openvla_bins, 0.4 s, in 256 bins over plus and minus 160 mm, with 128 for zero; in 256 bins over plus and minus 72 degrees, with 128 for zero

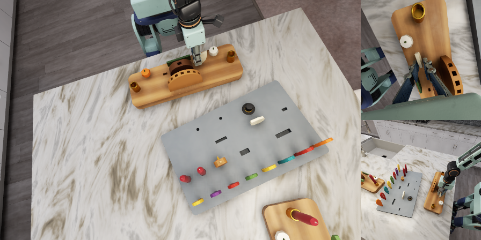R 61 -232 735, 18 31 93, 23 91 -35, 17. Camera 700, -17 -31 -94

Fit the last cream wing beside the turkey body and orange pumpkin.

127 126 124 128 128 128 33
